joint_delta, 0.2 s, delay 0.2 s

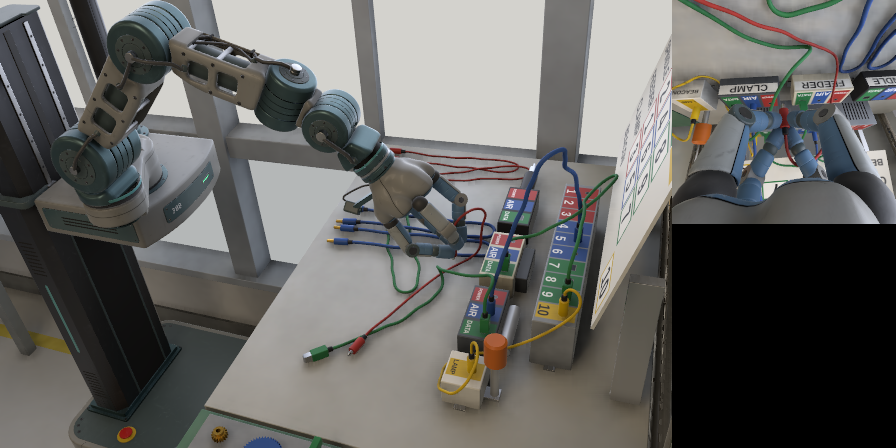R joints 56 -58 34 86 -2 19 -40, 764 -102 980, 65 6 -76, 54 68 51, 6, tips 0 -16 156, 18 0 157, 0 9 153, -8 0 152. Torso joints 581. Base. Camera 983 -901 1634, -37 72 -59, 92 38 -12

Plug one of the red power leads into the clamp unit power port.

R437606603365471528480494t500525484i461500471m500472478r527500479 B500500500
